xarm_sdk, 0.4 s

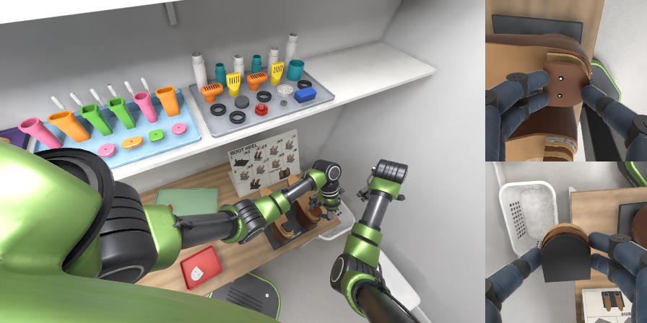R 623 -344 1101, 0 0 -100, -74 67 0, 40, tips 0 -29 145, 12 28 146, -12 28 146. L 498 -171 1046, 0 0 -100, -67 -74 0, 30, tips 0 23 145, 12 -25 147, -12 -24 147. Base. Head 22 54. Camera 103 25 1828, 54 22 -81, 37 -93 0
right.set_servo_cartesian([623.1, -344.0, 1101.1, 179.9, 0.0, -132.2])
right.set_gripper_position(272)
right.move_thumb(0.0, -29.1, 144.9)
right.move_index(11.5, 28.1, 146.2)
right.move_middle(-11.5, 28.5, 146.1)
left.set_servo_cartesian([498.0, -171.2, 1046.1, -179.9, 0.0, -42.3])
left.set_gripper_position(204)
left.move_thumb(0.0, 23.0, 145.4)
left.move_index(11.5, -24.5, 146.8)
left.move_middle(-11.5, -24.3, 146.9)
base.move(0.0, 0.0, 0.0)
head.move(21.8, 54.3)

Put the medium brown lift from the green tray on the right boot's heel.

right.set_servo_cartesian([623.2, -344.2, 1101.1, 179.9, 0.0, -132.2])
right.set_gripper_position(173)
right.move_thumb(0.0, -14.7, 141.6)
right.move_index(11.5, 16.0, 143.2)
right.move_middle(-11.5, 16.2, 143.2)
left.set_servo_cartesian([498.7, -171.5, 1032.8, -179.9, -0.1, -42.4])
left.set_gripper_position(105)
left.move_thumb(0.0, 5.6, 139.0)
left.move_index(11.5, -10.2, 142.6)
left.move_middle(-11.5, -9.8, 142.9)
base.move(0.0, -0.3, 0.0)
head.move(21.6, 54.3)
